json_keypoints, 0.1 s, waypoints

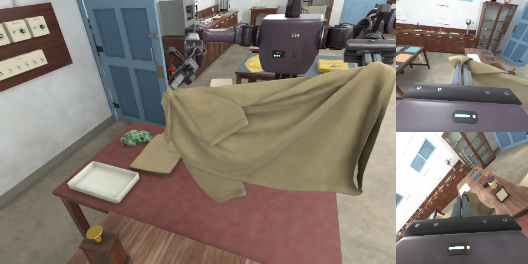R 786 -296 616, 98 4 -20, -10 -77 -63, 3. L 767 265 713, 98 3 -21, 3 -100 0, 4. Base. Camera 1441 124 932, -74 -38 -55, -41 91 -7
{"right": {"points": [668.5, -300.6, 639.8, 787.1, -287.5, 623.0, 784.8, -305.1, 608.5]}, "left": {"points": [650.1, 261.5, 738.5, 767.7, 252.7, 713.3, 767.1, 276.5, 713.4]}, "base": [0.0, 0.0, 0.000]}

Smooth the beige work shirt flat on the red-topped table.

{"right": {"points": [668.5, -301.2, 639.4, 787.0, -290.2, 620.7, 784.7, -305.7, 608.2]}, "left": {"points": [650.2, 262.2, 737.8, 767.9, 255.9, 712.8, 767.2, 275.9, 712.8]}, "base": [0.0, -0.5, 0.000]}
